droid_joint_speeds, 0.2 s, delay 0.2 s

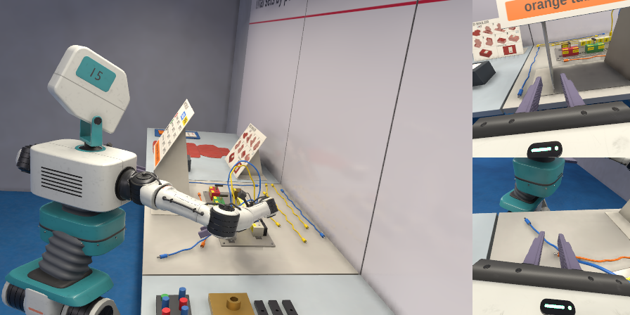R joints 102 104 -110 97 -38 105 -108, 231 -386 81, -23 83 -50, 96 27 0, 32. L joints 67 50 -73 72 -30 37 -81, 670 168 92, 52 -82 -24, -84 -54 0, 44. Torso joints 295. Base. Camera -1083 -950 752, 91 33 -25, 36 -93 11

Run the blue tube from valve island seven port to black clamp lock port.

[-0.10, -0.16, -0.04, 0.46, -0.16, -0.01, -0.15, 0.75, 0.00, 0.00, 0.00, 0.00, 0.00, 0.00, 0.00, 0.66, 0.000, 0.000, 0.000, 0.00]
